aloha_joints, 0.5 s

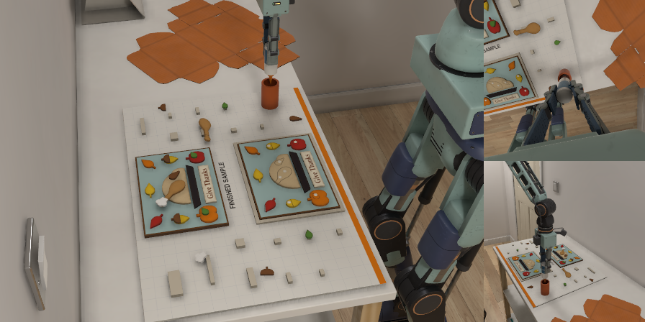R joints 14 33 -29 114 25 39 -58, 381 -267 163, 0 0 -100, 0 -100 0, 30. Torso joints 439. Base. Camera 711 1060 1018, -14 -74 -66, -98 20 -1
[0.243, 0.584, -0.500, 1.992, 0.438, 0.678, -1.016, 0.22, 0.439, 0.000, 0.000, 0.000]

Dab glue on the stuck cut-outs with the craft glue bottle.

[0.253, 0.630, -0.485, 1.997, 0.486, 0.634, -1.053, 0.19, 0.440, 0.000, 0.000, 0.000]
